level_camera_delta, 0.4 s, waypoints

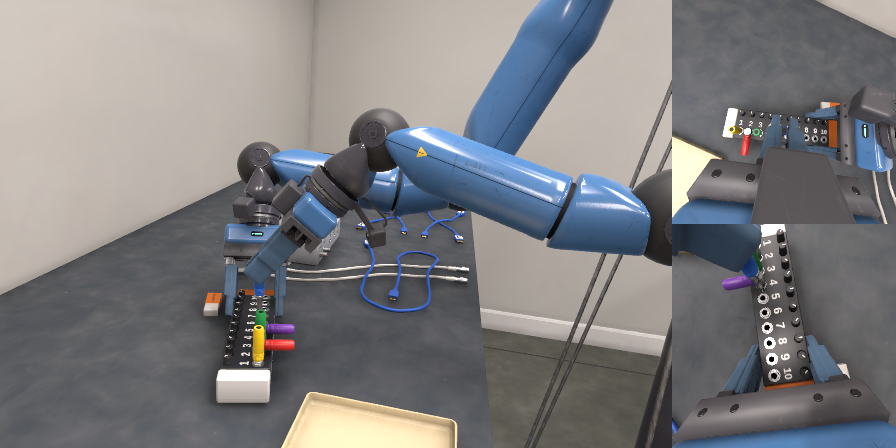R -100 345 670, 4 86 -51, -100 0 -8, 60. L -84 251 598, -64 77 -2, -3 0 100, 12. Camera 375, 2 30 96, 100 -6 0

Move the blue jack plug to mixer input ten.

R500502500499500500510 L500494510500506500489
